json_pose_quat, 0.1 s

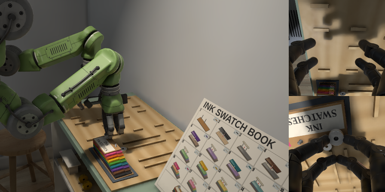R 402 -141 816, 8 -1 -100, 14 99 0, 18, tips 18 -17 147, 18 17 146, -18 5 142, -18 -7 143. L 396 64 843, 0 0 -100, 100 0 0, 69, tips 18 42 147, 18 -42 147, -18 -42 147, -18 42 147. Base. Camera -11 -1059 1368, 46 80 -38, 88 -48 5
{"right": {"position": [0.402, -0.141, 0.816], "rotation": [0.041, 0.071, 0.997, -0.002], "gripper": 0.018, "thumb": [0.018, -0.017, 0.147], "index": [0.018, 0.017, 0.146], "middle": [-0.018, 0.005, 0.142], "ring": [-0.018, -0.007, 0.143]}, "left": {"position": [0.396, 0.064, 0.843], "rotation": [0.001, -0.706, -0.708, 0.000], "gripper": 0.069, "thumb": [0.018, 0.042, 0.147], "index": [0.018, -0.042, 0.147], "middle": [-0.018, -0.042, 0.147], "ring": [-0.018, 0.042, 0.147]}, "base": [0.000, 0.000, 0.000]}

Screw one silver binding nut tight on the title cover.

{"right": {"position": [0.397, -0.149, 0.813], "rotation": [0.039, 0.322, 0.946, -0.012], "gripper": 0.003, "thumb": [0.019, -0.002, 0.141], "index": [0.018, -0.002, 0.138], "middle": [-0.018, -0.002, 0.138], "ring": [-0.018, 0.001, 0.139]}, "left": {"thumb": [0.018, 0.043, 0.147], "middle": [-0.018, -0.043, 0.147]}}
